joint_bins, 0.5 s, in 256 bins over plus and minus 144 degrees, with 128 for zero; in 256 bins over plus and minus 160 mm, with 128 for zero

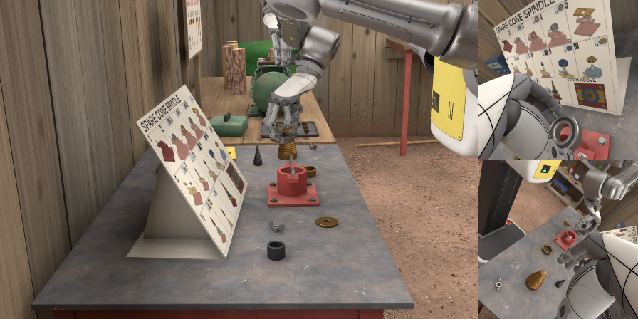R joints 115 102 -112 87 146 -96 -94, 460 -551 275, 0 0 -100, -16 99 0, 104, tips 9 -10 133, 25 112 135, 6 113 135, -11 113 131. L joints 112 13 -91 93 -94 98 -36, 469 -113 149, 2 -1 -100, -73 -68 0, 44, tips 14 -20 134, 26 -80 136, 7 -80 135, -11 -46 60. Torso joints 609. Base. Camera 505 1181 474, 6 -96 -29, -100 -5 -3

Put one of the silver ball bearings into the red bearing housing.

128 128 128 128 128 128 128 255 128 128 128 128 128 128 128 128 128 128 128 128 125 128 125 131 128 127 136 71 128 128 128 128 128 128 128 128 128 128 128 128 128 128 128 128
